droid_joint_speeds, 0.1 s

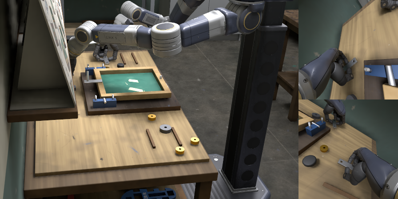R joints 52 39 -73 108 29 -78 38, 500 -139 7, -1 21 -98, 100 3 0, 6, tips 18 31 106, 18 60 108, 6 43 71, -10 40 63, -21 39 57. L joints 13 81 -92 48 91 -44 -30, 681 21 16, 18 10 -98, -52 85 -1, 5, tips 18 -32 106, 18 -61 108, 6 -43 70, -10 -40 62, -21 -39 56. Torso joints 505. Base. Camera 730 1577 727, -21 -86 -46, -98 21 5

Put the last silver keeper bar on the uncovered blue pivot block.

[0.04, -0.05, -0.05, -0.02, -0.05, 0.05, -0.02, 1.00, 0.000, 0.000, 0.000, 0.000, 0.000, 0.000, 0.000, 0.000, -0.015, 0.001, -0.001, -0.014, 0.000, 0.000, 0.000, 0.36, 0.50, -0.53, 0.83, -0.60, 0.10, 1.91, 1.00, 0.000, 0.000, 0.000, 0.000, 0.000, 0.000, 0.000, 0.000, -0.012, 0.001, 0.001, -0.011, 0.000, 0.000, 0.000, 0.022, 0.000, 0.000, 0.00]
